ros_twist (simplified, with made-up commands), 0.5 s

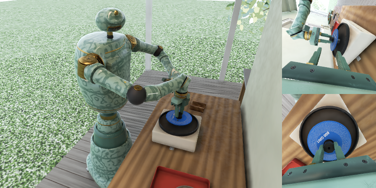R 528 -66 154, 0 0 -100, 45 89 0, 32. L 468 117 183, 30 -95 -12, -3 11 -99, 48. Base. Camera 682 -1038 837, -33 80 -50, 93 37 0

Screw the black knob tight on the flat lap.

right_twist: {linear: {x: 0.000, y: 0.000, z: 0.000}, angular: {x: -0.01, y: 0.01, z: -0.25}}
right_gripper: {position: 0.000}
left_twist: {linear: {x: 0.000, y: 0.000, z: 0.000}, angular: {x: 0.00, y: 0.00, z: 0.00}}
left_gripper: {position: 0.048}
cmd_vel: {linear: {x: 0.000, y: 0.000}, angular: {z: 0.000}}
